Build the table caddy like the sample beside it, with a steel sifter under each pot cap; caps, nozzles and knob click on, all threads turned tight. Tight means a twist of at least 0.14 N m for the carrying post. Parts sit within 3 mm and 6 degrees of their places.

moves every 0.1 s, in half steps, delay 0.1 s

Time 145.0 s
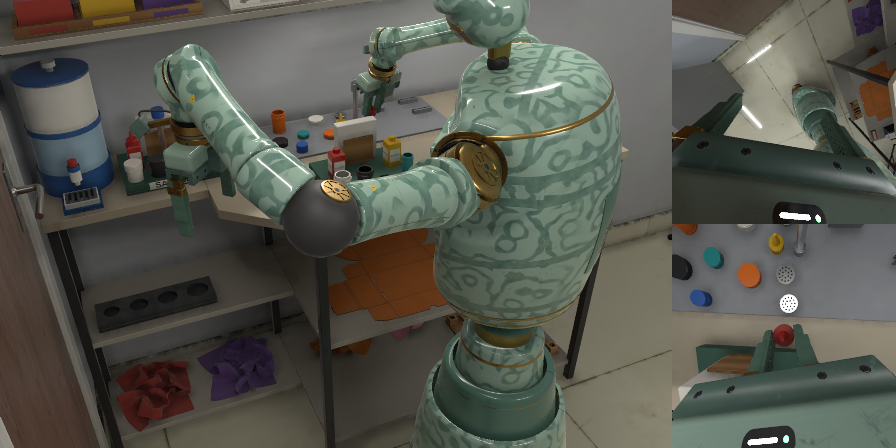C534 R515693670480594528581500559027e599636666 L447645473500600500539500592110e493614422

R466446418
R464456414e436470499
R462474408500500500500
R461486406
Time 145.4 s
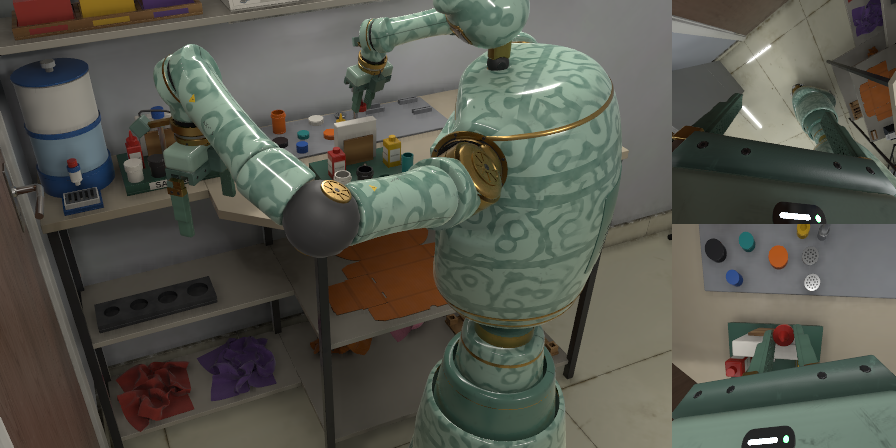C534 R508683652480594528581500559027e588632666 L447645473500600500539500592110e493614422

R462502404
R463514405500500500500
R464526412
R467534419
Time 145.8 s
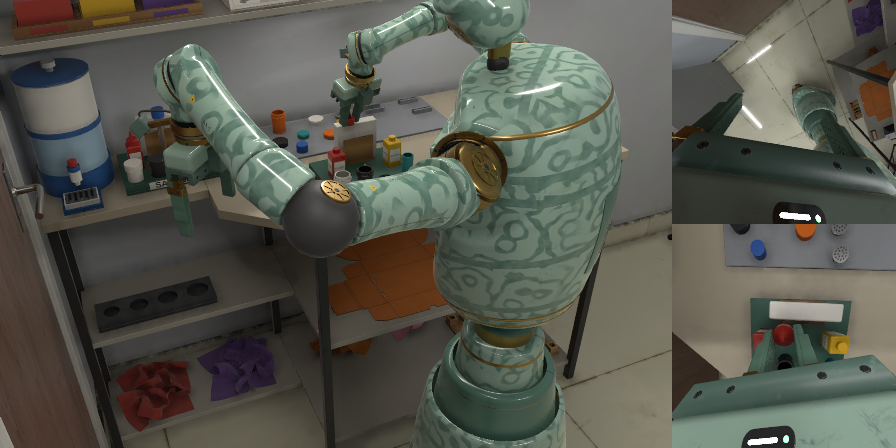C534 R501684632480594528581500559027e570627663 L447645473500600500539500592110e492614422

R478534441
R488530465
R496518486
hold
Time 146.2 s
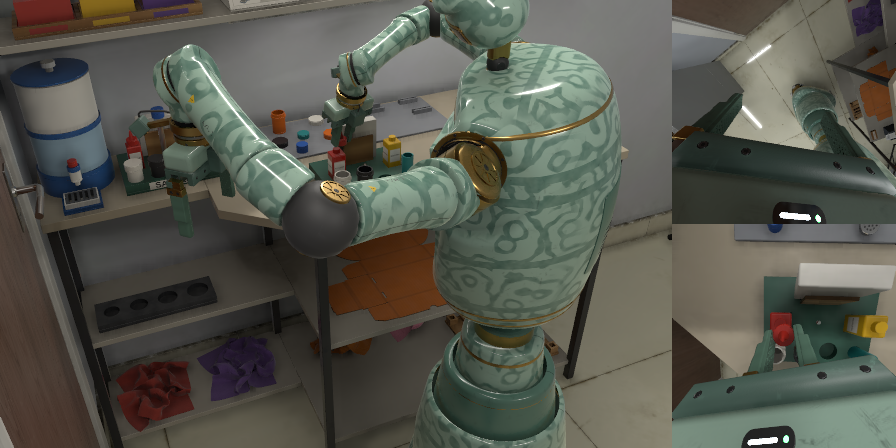C534 R496691621480594527581500559027e557629658 L447645473500600500539500592110e492614422

R502500499
hold
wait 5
R497502507512500509500
R490504511525500518500
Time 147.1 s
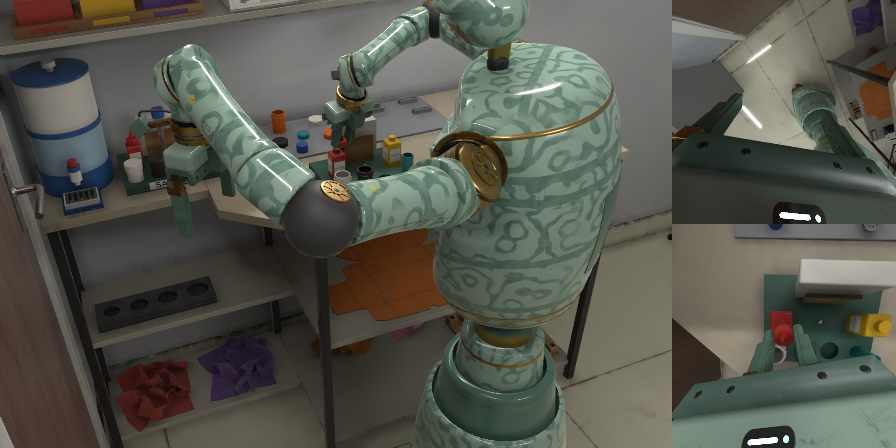C534 R497691620480594527581500559027e557629658 L447645473500600500539500592110e493614422

R491506508529498520500
R493506504525498518500
R497508502516500511500
R497508502
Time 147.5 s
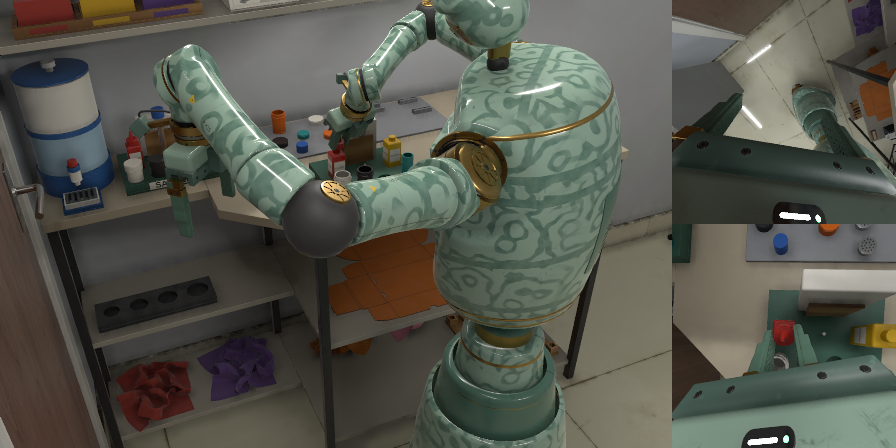C534 R495693622469585543580500559027e553630656 L447645473500600500539500592110e493614422

R496506505501500502500
R497502507497500499500
R499500506488500491500
R499502503475500482500
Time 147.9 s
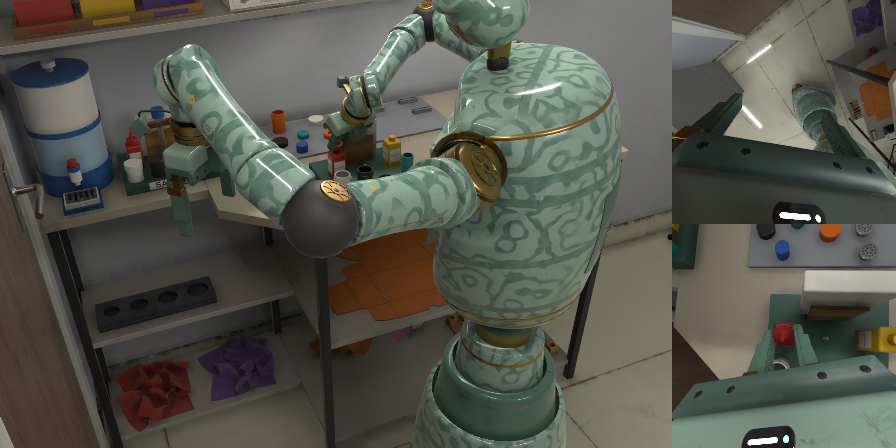C534 R494694623467583545581500559027e553631656 L447645473500600500539500592110e493614422

R500504500471500480500
R502504499475500482500
R502506499485500491500
R503508501
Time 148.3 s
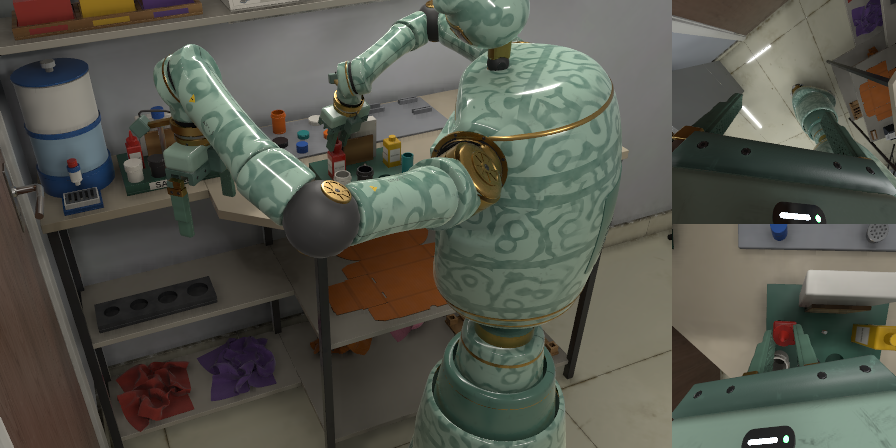C534 R494695623478593529580500559027e556631658 L447645473500600500539500592110e493614422

R503508501
hold
hold
R501510502
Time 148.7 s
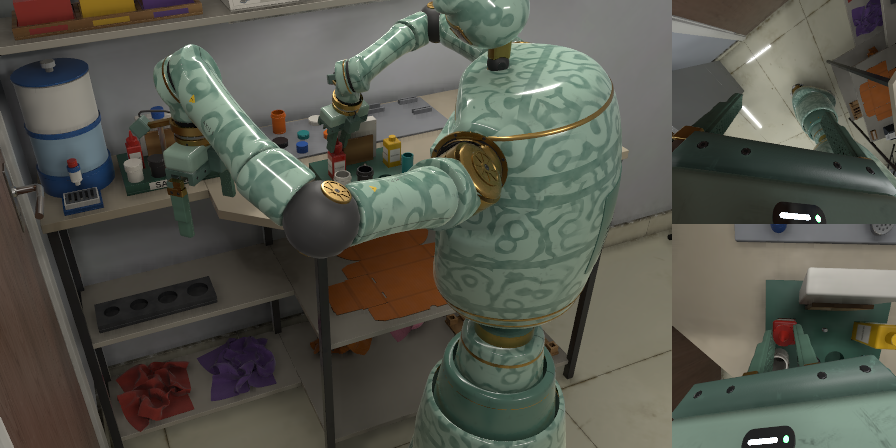C534 R494695623479594527580501559027e557632658 L447645473500600500539500592110e493614422

R501516502
R501522502
R502526503
R500528504
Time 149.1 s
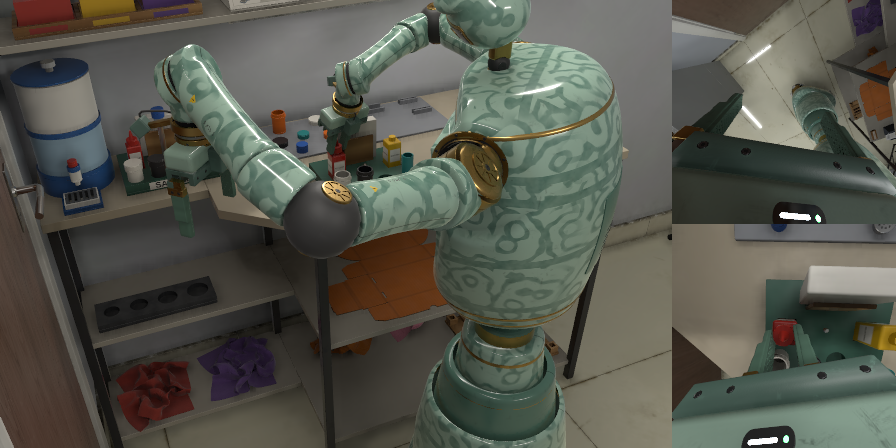C534 R494697623479594527580501559027e557633658 L447645473500600500539500592110e493614422

R500526504
hold
hold
hold
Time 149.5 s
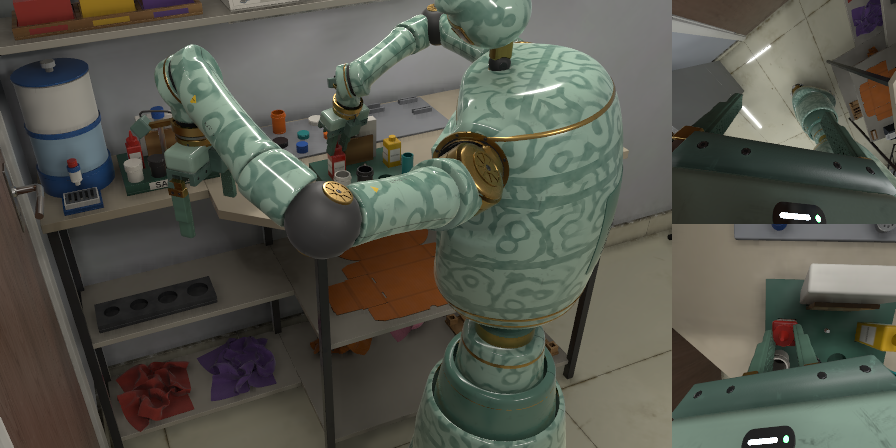C534 R493697623478594527580501560027e557634658 L447645473500600500539500592110e493614422

R502512503
R504502502501502497510
R504500502501500497507
R503500501501500497500
hold
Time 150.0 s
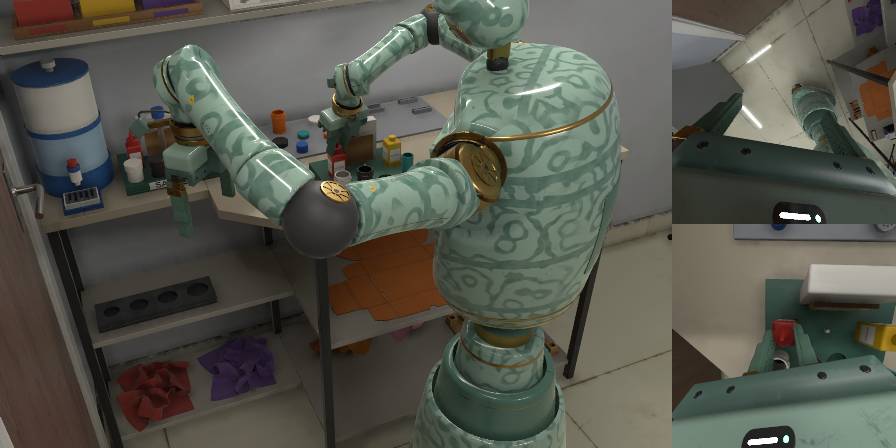C534 R493697623479594527580501559027e557633658 L447645473500600500539500592110e492614422

hold
hold
R501498502
R501480502
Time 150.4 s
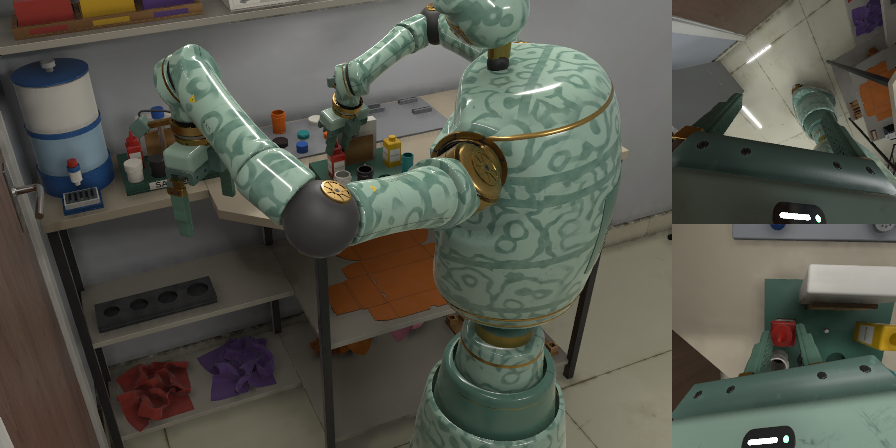C534 R494697623479594527581500559034e556633658 L447645473500600500539500592110e492614422

R495458508
R482438528504500502500
R464434552508500505500
R450456575509500506500
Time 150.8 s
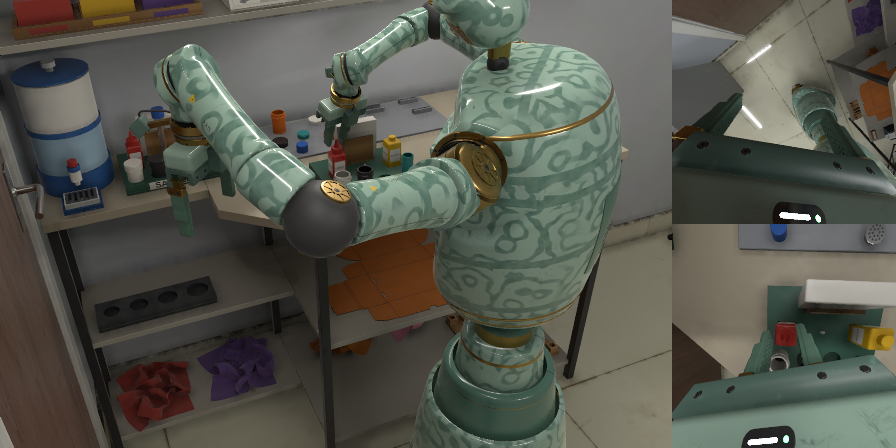C534 R492690626479594528580500559034e558629659 L447645473500600500539500592110e493614422

R442484589509500506500
R438508594511500507500
R438520594512500509521e492526498
R438526594512500509500e488526496
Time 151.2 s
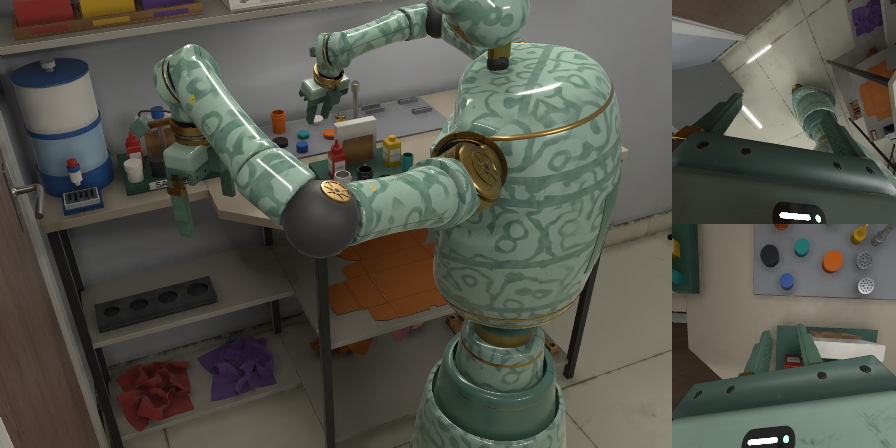C534 R480684643475591534581500559034e558630659 L447645473500600500539500592110e493614422

R441526595511500510500e484526493
R445528597511500510500
R447526601513498511500
R451526600513498511500
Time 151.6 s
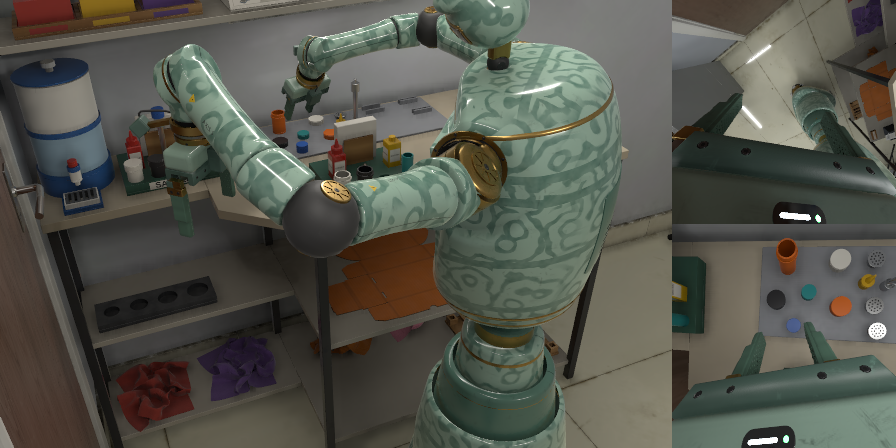C534 R467690663470586541581500559055e555636657 L447645473500600500539500592110e493614422

R452526602512500509500
R458526603512500509500
R462524598512498509500
R472524576510498508500
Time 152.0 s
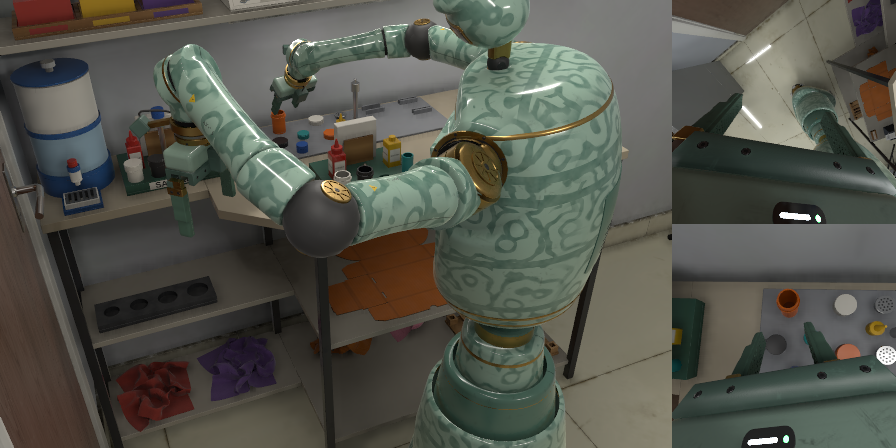C534 R457695685466581548581499559055e548642653 L447645473500600500539500592110e493614422

R479524550507500507500
R490516525
hold
hold
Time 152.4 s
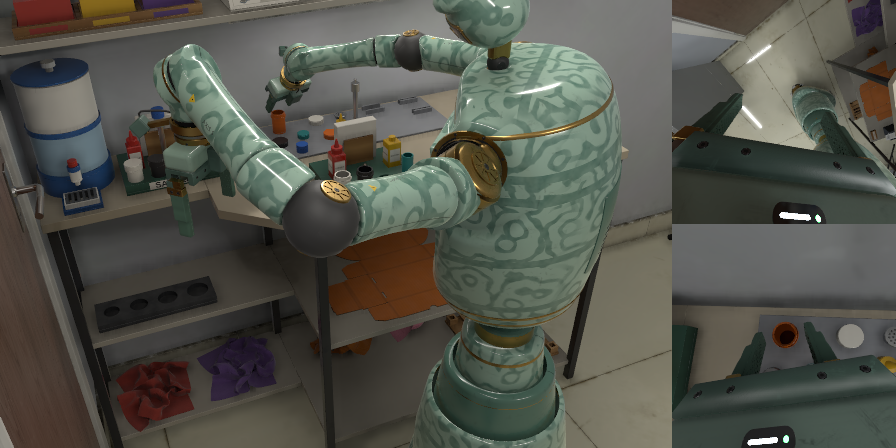C534 R453700696462577552581500559055e543646649 L447645473500600500539500592110e493614422

hold
hold
hold
R499500498
hold
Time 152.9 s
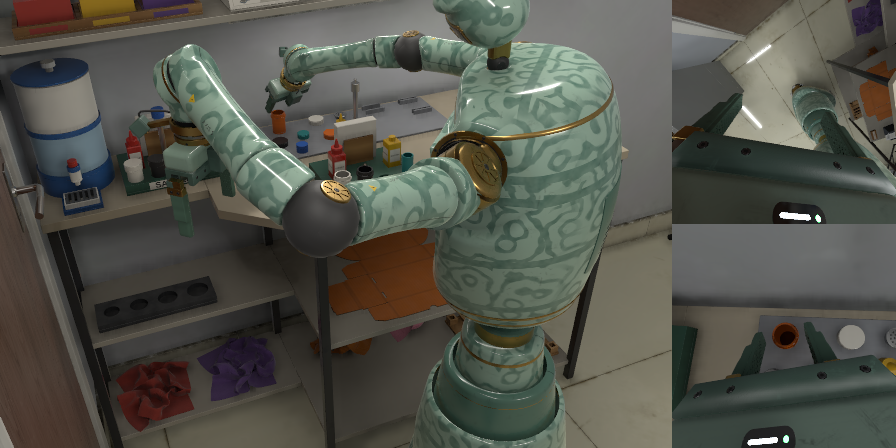C534 R453700697462577552581500559055e543646649 L447645473500600500539500592110e493614422

hold
hold
R498512501
R498526501
R498532501
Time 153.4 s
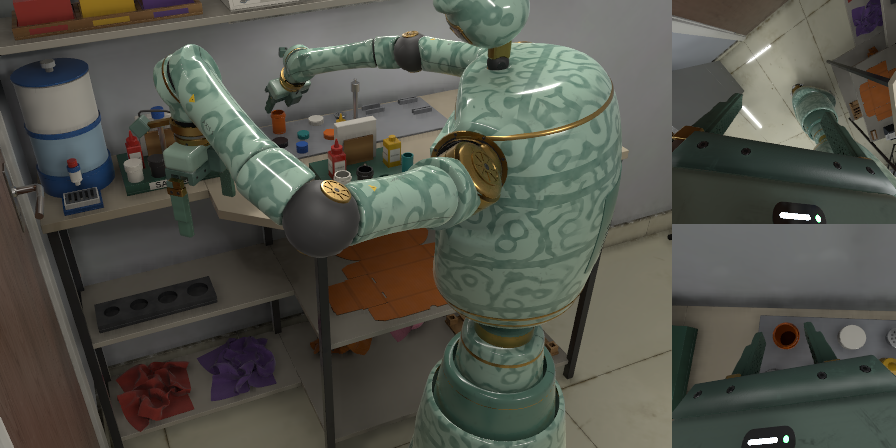C534 R452701697462577552581500559055e542647648 L447645473500600500539500592110e493614422

R500528500
R500518500
hold
hold
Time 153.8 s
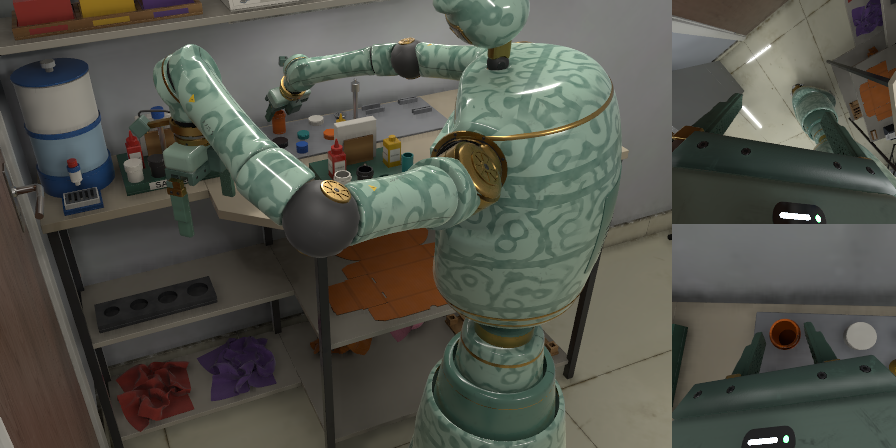C534 R452707697462577552581500559055e541650646 L447645473500600500539500592110e493614422

hold
R503500501500500500485
hold
hold
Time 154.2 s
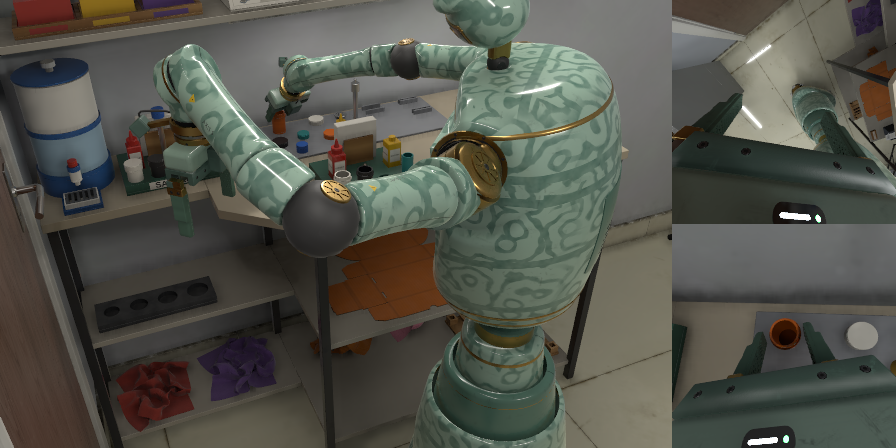C534 R452707697462577552581500559042e541650646 L447645473500600500539500592110e493614422

R500500500
R503490498
R506470494500502500500
R520454479500508500500e529466529
R543446452502518499500
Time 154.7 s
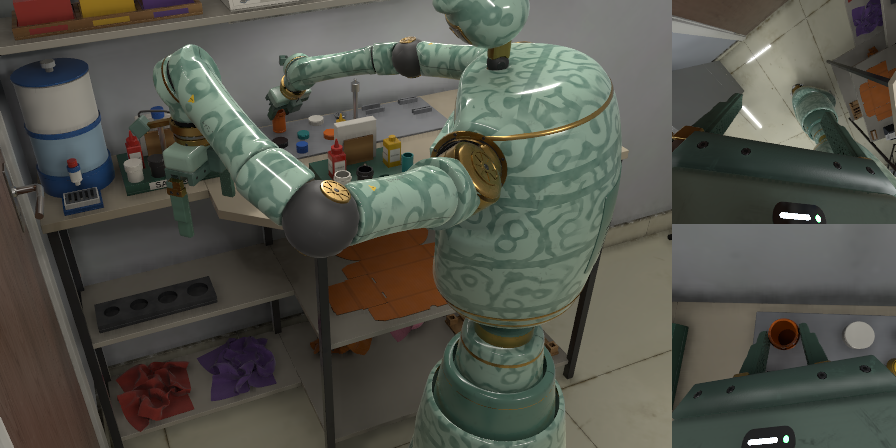C534 R452705696462577552581500559042e542649648 L447645473500600500539500592110e493614422

R562448434502526499500
R570446427500528500500
R572448426500530500500
R571448424500530500500
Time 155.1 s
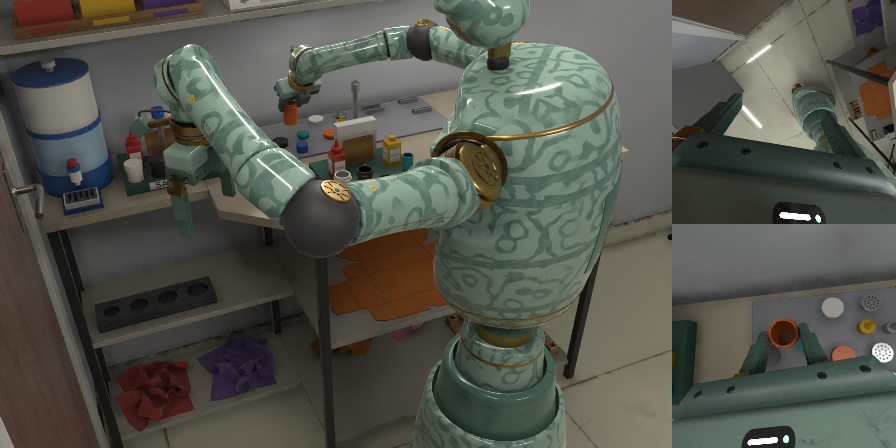C534 R463694684470576557589500546042e552641656 L447645473500600500539500592110e493614422

R569448425502530499500e514460508
R571448424501530497500e503454501
R570448422499532498500e501450497
R570448422500530500500
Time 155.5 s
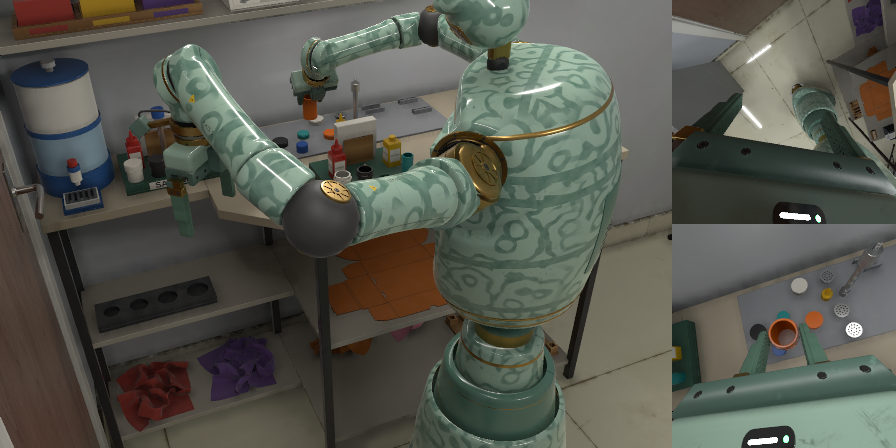C534 R478683668483576563597500526042e556633658 L447645473500600500539500592110e493614422

R571450421500530500500
R572456418499532498500
R573466416499534498500
R576480413501534497500
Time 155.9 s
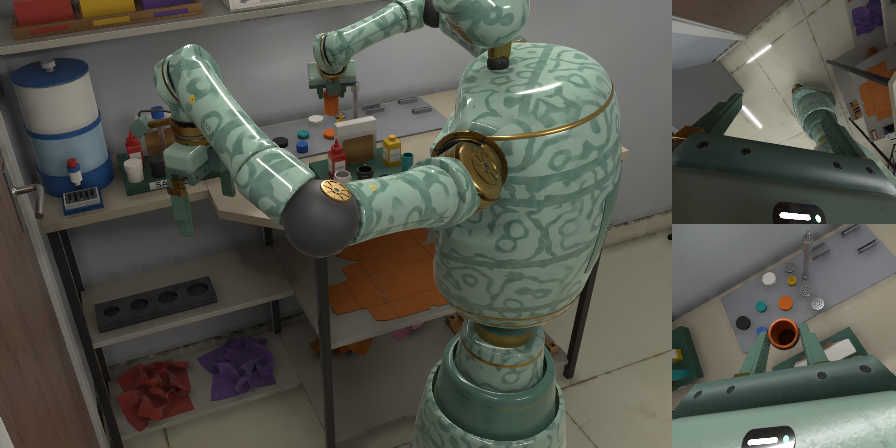C534 R493674652496577564600501505042e556620656 L447645473500600500539500592110e493614422

R578502417501534497500
R576528421499532498500
R567552426499530498500
R558572434500526500500
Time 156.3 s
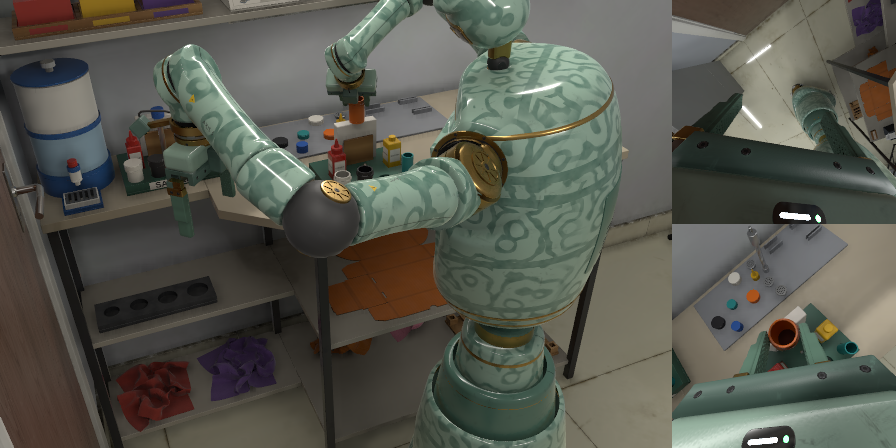C534 R509674635511576564598501482042e551607649 L447645473500600500539500592110e493614422

R553582442500524500500
R551584445499522498500e449542475
R542574453499518498500e455548481
R530560468500512500500
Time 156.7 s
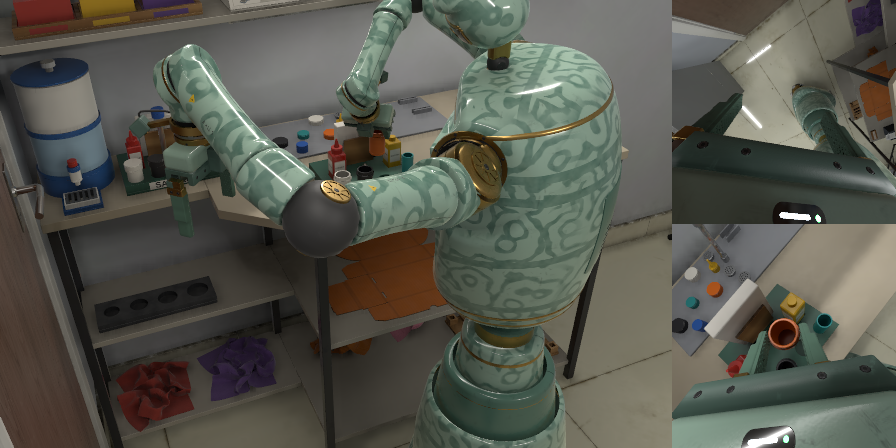C534 R520690622522576561594501465042e541611642 L447645473500600500539500592110e492615422

R516538481
hold
R502502499
hold
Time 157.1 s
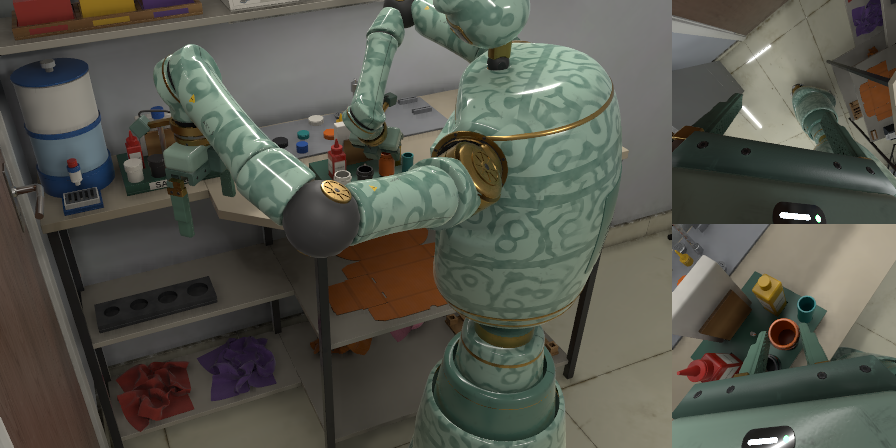C534 R524700617525576560592500460042e536617640 L447645473500600500539500592110e493614422

hold
hold
hold
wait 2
R502504503490502504500
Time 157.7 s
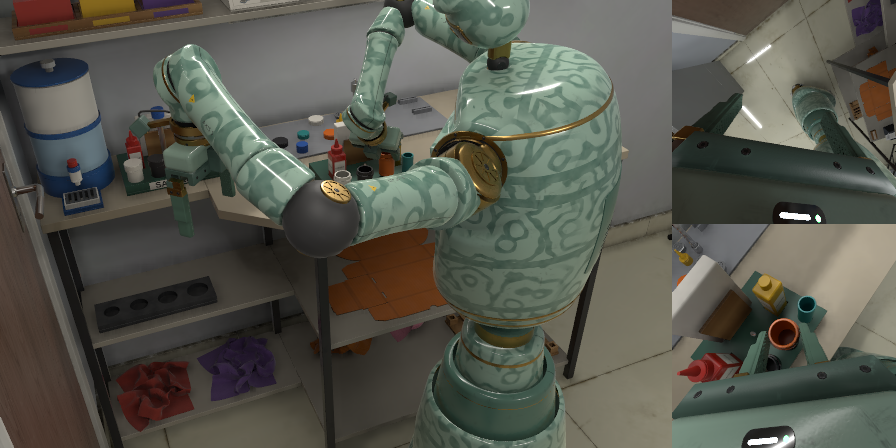C534 R524699618525576559592500460042e536617640 L447645473500600500539500592110e493614422

R503508505483502506500
R504512507479500508500
R503512505481498507500
R502512503489500505500
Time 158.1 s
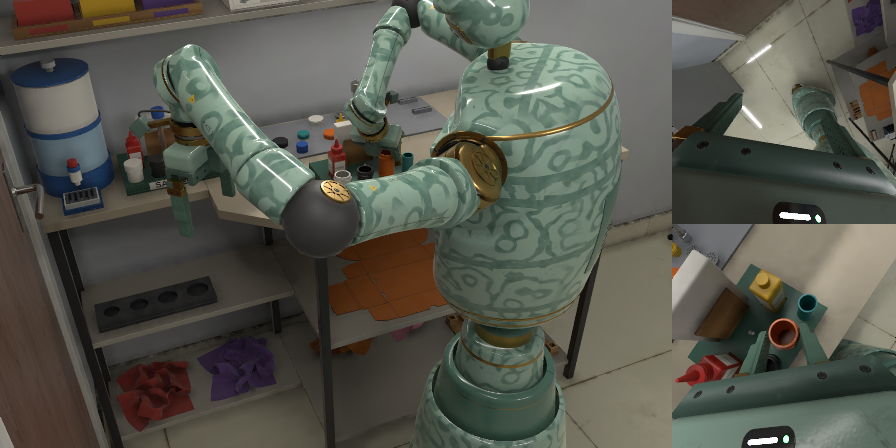C534 R525701619523583551592500460042e542620646 L447645473500600500539500592110e493614422

R503510501
R503508501
R502504503
R502502503502500499500
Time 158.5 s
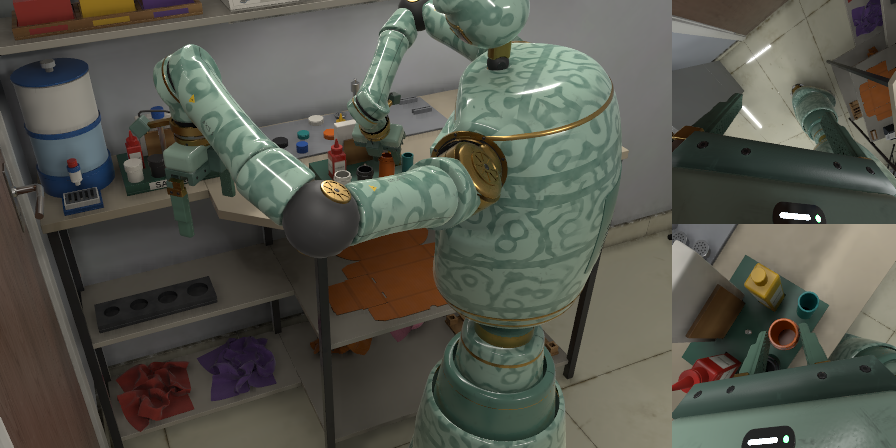C534 R525703619521586547592499460042e545622649 L447645473500600500539500592110e493614422

R501500502505500497500
R501502497513500494500
R498502492517500494500
R498502492515500493500
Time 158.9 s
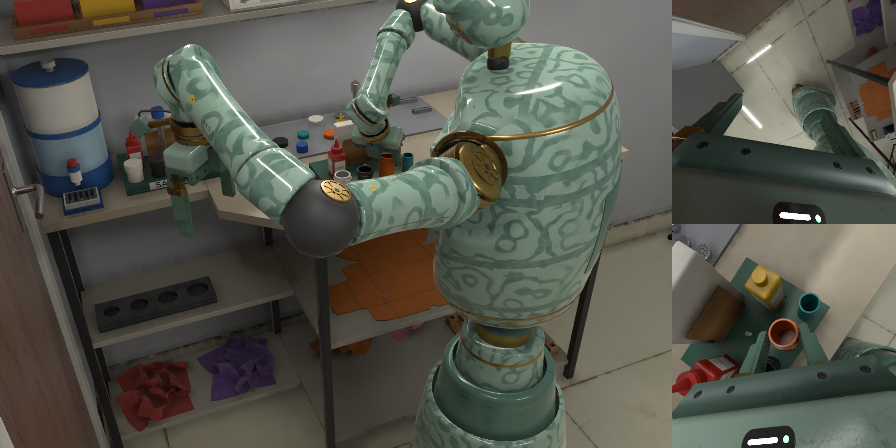C534 R525704619523583551592499460042e542622647 L447645473500600500539500592110e493614422

R497502495511498495500
R498502497
R499500498502500499500
hold
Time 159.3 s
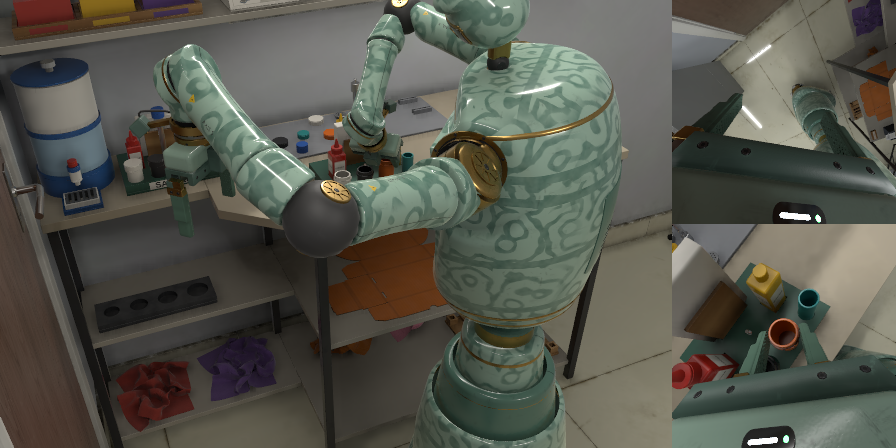C534 R524705618525578558592499460042e536621641 L447645473500600500539500592110e493614422

hold
R502506499
R502514499
R502516499
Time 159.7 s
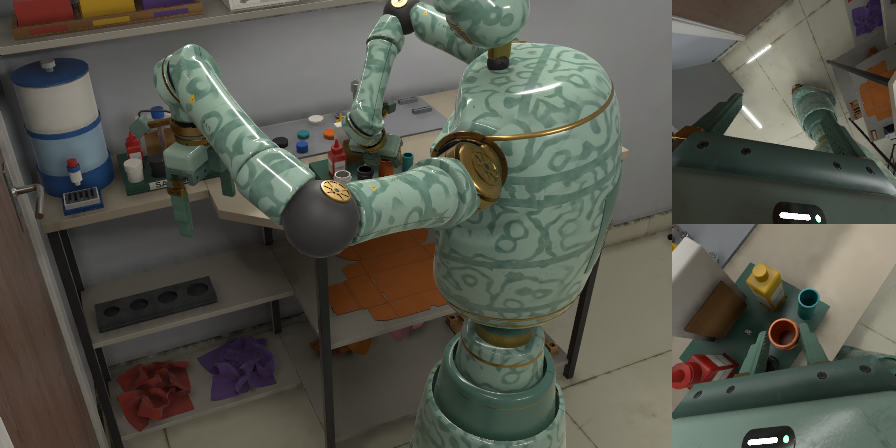C534 R524705618526578558592499460042e536622641 L447645473500600500539500592110e493614422

R500514500
R500508500
R500504500500500500507
hold
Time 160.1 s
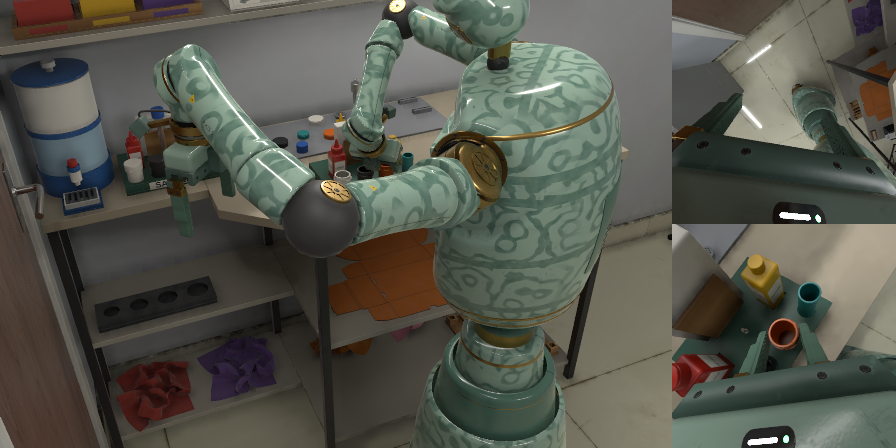C534 R524708618526578557592499460042e535624641 L447645473500600500539500592110e493614422

hold
hold
R502496499
R501480502
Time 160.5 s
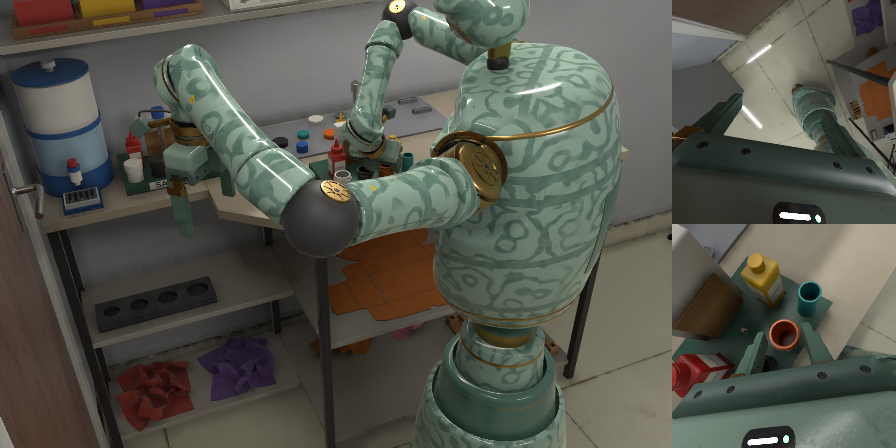C534 R524708618526578557592499460049e535624641 L447645473500600500539500592110e493614422

R499458506500498500500e516474511
R495438526498494501500e537462526
R493428549497490502500
R487428571496488500500
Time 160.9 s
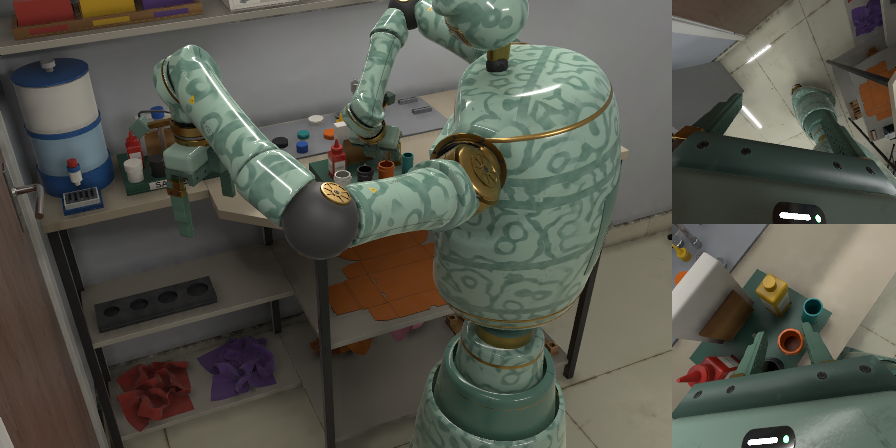C534 R523699622524578558593499463049e539619643 L447645473500600500539500592110e492615422

R486434584496484500500
R485448594494482501500
R483460599494480501488
R481476603494480501500
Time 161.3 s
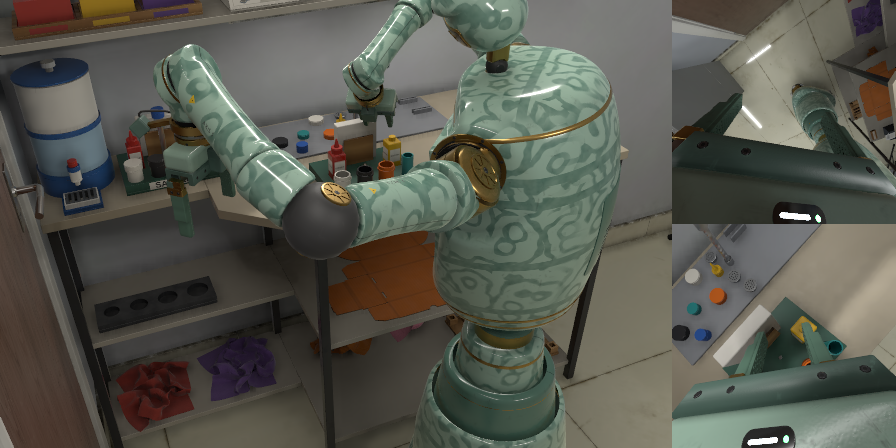C534 R520686640516581556597499474049e557614655 L447645473500600500539500592110e492615422

R480490606496478500500
R479500607496478500500
R480504609494478501500
R483504609494480501500
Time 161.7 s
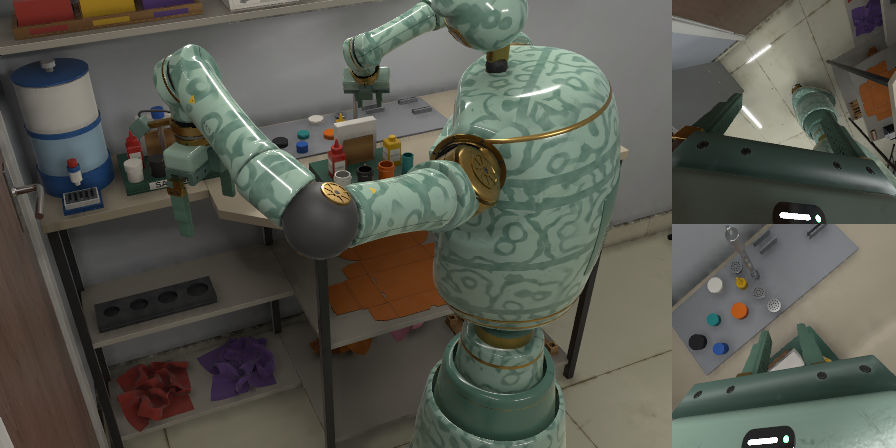C534 R515683662507584554599499489037e574623663 L447645473500600500539500592110e492615422

R483506609494480501500
R480506606494478501500
R481508599497478502500e523514503
R487512574497484502500
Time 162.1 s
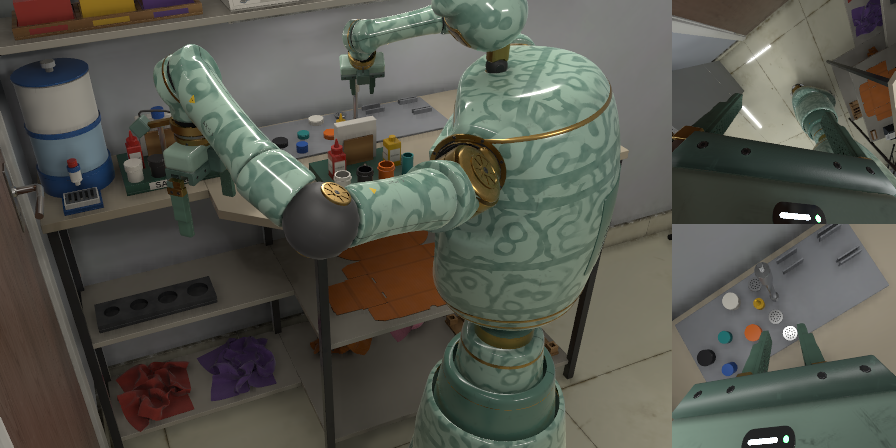C534 R511684684499586551600499504037e583631666 L447645473500600500539500592110e492615422

R492516547498490501500
R495514522
hold
hold
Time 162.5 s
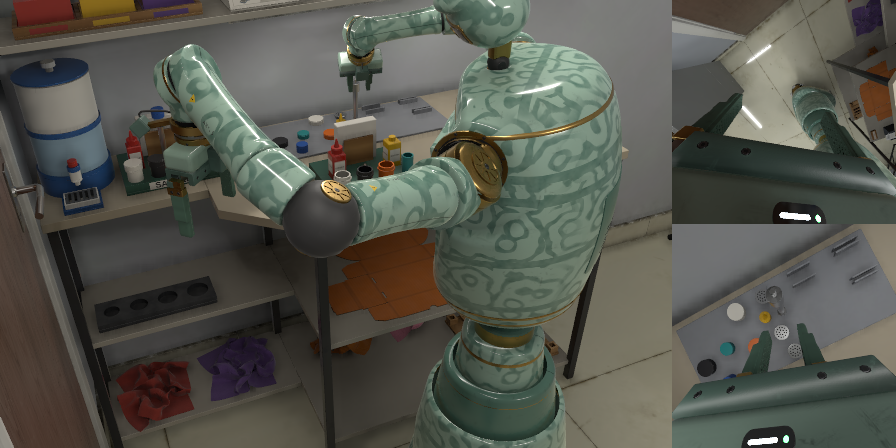C534 R509687694495587550599499511037e584632666 L447645473500600500539500592110e493614422

hold
R502500499
hold
hold
R502500499
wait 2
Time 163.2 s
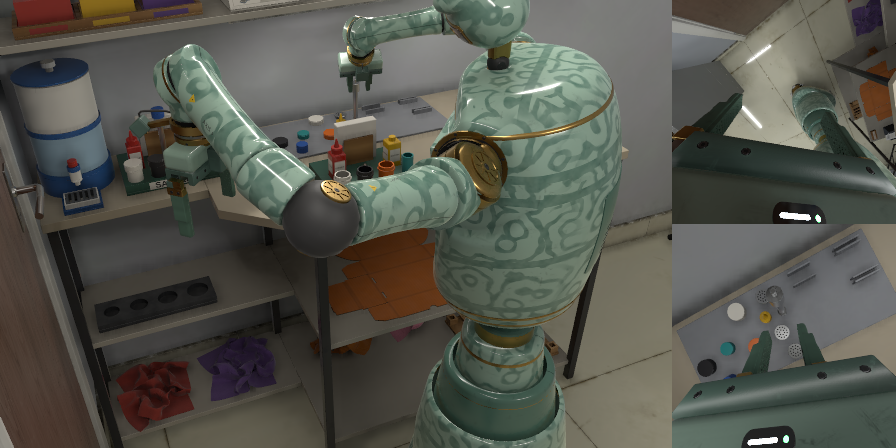C534 R509687693495587550599500511037e585632666 L447645473500600500539500592110e493614422

R498506513
R496514531
R493522554
R491528569
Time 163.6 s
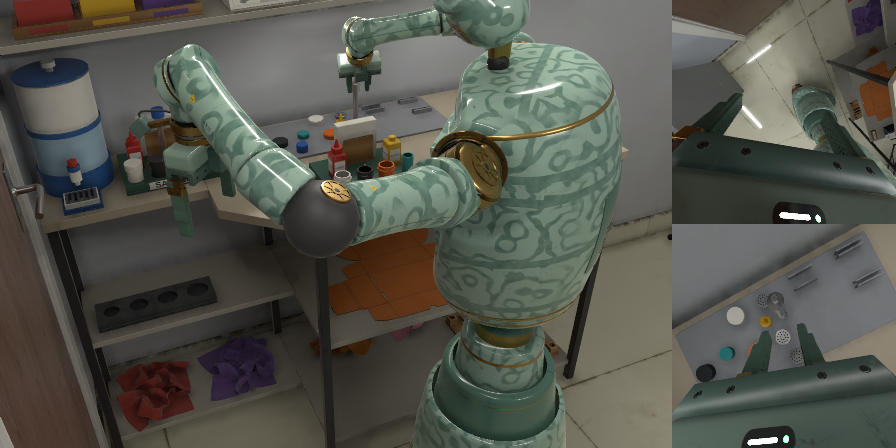C534 R508689698495587550599500511037e584633666 L447645473500600500539500592110e493614422

R492538571
R494542560
R498538539
R499530517
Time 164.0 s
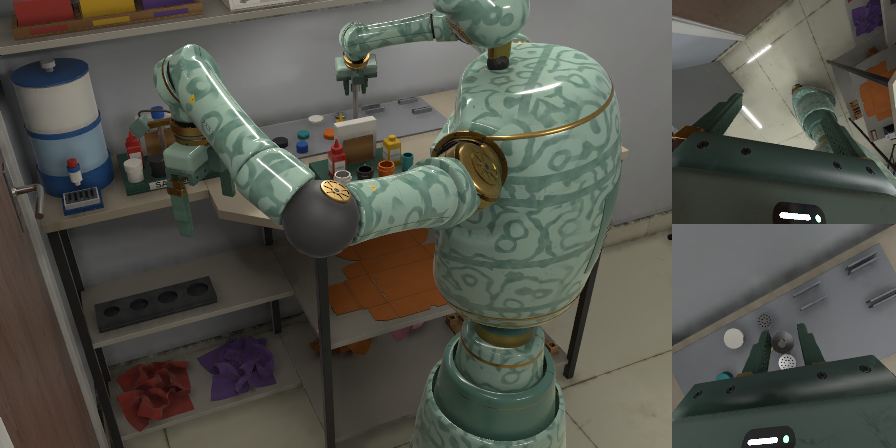C534 R507697711495587550599499510037e579636666 L447645473500600500539500592110e493614422

R500518504
hold
hold
hold
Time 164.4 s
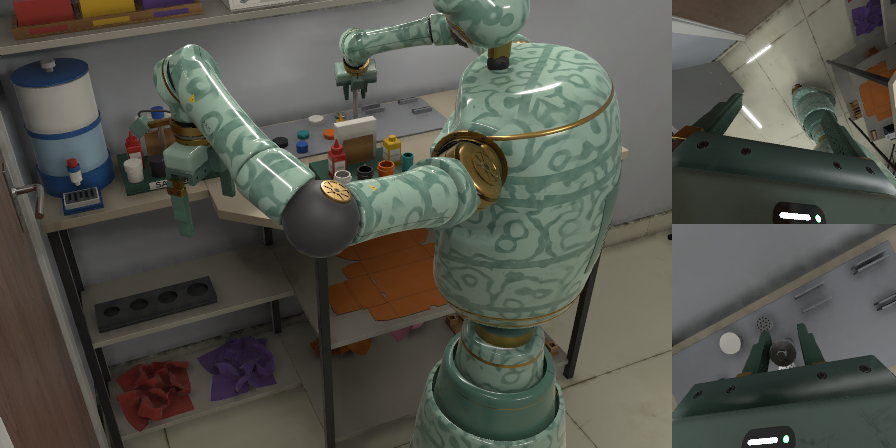C534 R506701712495586550599500511037e578638665 L447645473500600500539500592110e493614422

R501500502498500501463
hold
R502500499500500500500
hold
R502496499
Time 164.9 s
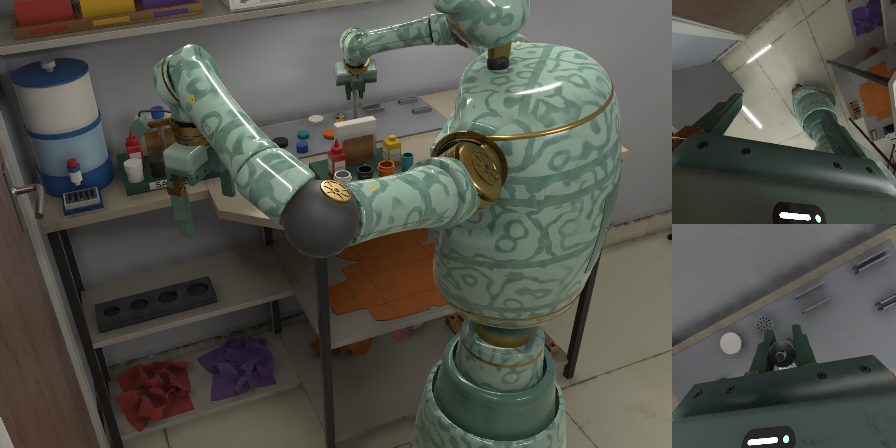C534 R506701712494587549599500511024e578638665 L447645473500600500539500592110e493614422

R502480499
R501460490
R502446461
R504440430
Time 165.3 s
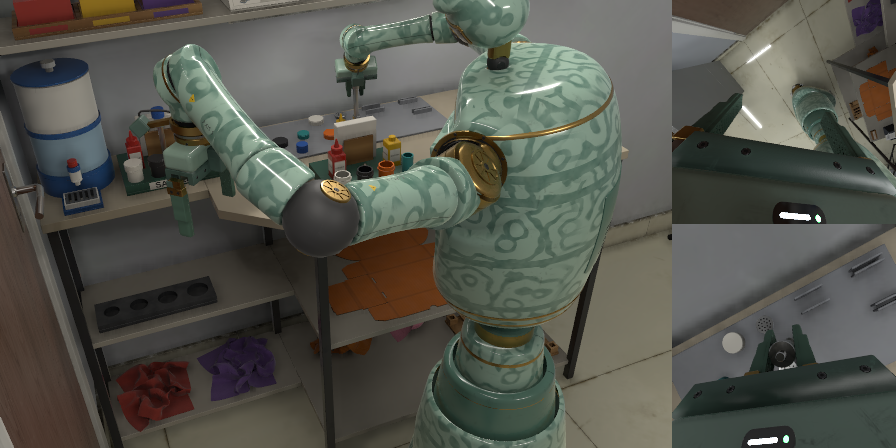C534 R507697712495587550599500511024e579637666 L447645473500600500539500592110e493614422

R506444410
R504450404e514474501
R506452403e509472499
R504448404500500500500e499474498
